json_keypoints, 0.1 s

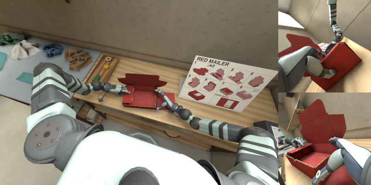R 401 3 841, -24 91 -33, 90 34 27, 81, tips 2 -21 97, 18 109 91, 3 109 91, -11 113 87. L 391 199 838, 14 -67 -73, -16 71 -69, 34, tips 13 -9 104, 12 -73 105, 5 -37 59, -8 -34 53. Base. Head 17 62. Camera 114 20 1461, 45 14 -88, 30 -95 0
{"right": {"points": [429.7, -106.2, 880.7, 355.3, -13.5, 827.7, 446.0, 20.3, 855.2], "thumb": [1.6, -20.8, 97.0], "index": [17.9, 109.2, 90.6], "middle": [3.2, 109.4, 91.5], "ring": [-11.4, 112.6, 87.0]}, "left": {"points": [374.4, 280.3, 925.3, 386.6, 218.4, 819.8, 395.0, 180.3, 856.7], "thumb": [12.5, -8.6, 104.5], "index": [12.2, -72.9, 105.3], "middle": [5.2, -36.9, 59.1], "ring": [-8.4, -34.3, 53.0]}, "base": [0.0, 0.0, 0.000], "head": [0.305, 1.079]}

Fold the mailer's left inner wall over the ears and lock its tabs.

{"right": {"points": [430.5, -105.8, 878.9, 355.5, -13.3, 826.7, 446.4, 20.7, 853.0], "thumb": [2.1, -19.6, 97.7], "index": [18.0, 109.2, 90.6], "middle": [3.2, 109.3, 91.6], "ring": [-15.2, 111.4, 88.0]}, "left": {"points": [376.4, 275.6, 929.6, 389.4, 212.0, 827.1, 395.3, 185.0, 851.0], "thumb": [12.5, -15.6, 104.5], "index": [12.6, -65.3, 105.3], "middle": [5.2, -37.0, 59.5], "ring": [-8.4, -34.3, 53.3]}, "base": [0.0, 0.1, 0.000]}
